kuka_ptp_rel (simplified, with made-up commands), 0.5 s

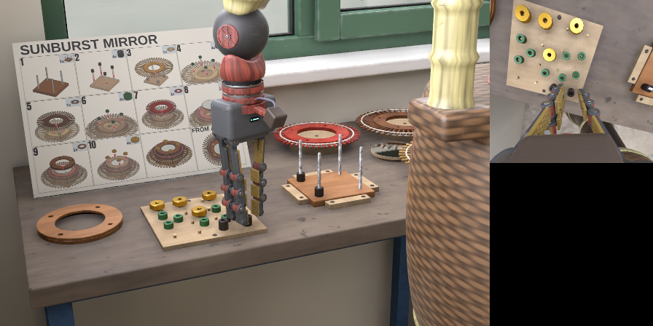R joints -46 22 48 96 -1 13 24, 340 324 40, 0 0 -100, 40 -92 0, 28. Torso joints 320. Camera -647 569 474, 92 -23 -33, -25 -97 -3

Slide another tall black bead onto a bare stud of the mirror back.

PTP_REL {A1 0.08, A2 0.52, A3 0.10, A4 -0.37, A5 -0.09, A6 -0.14, A7 -0.01}
GRIP(8.9)
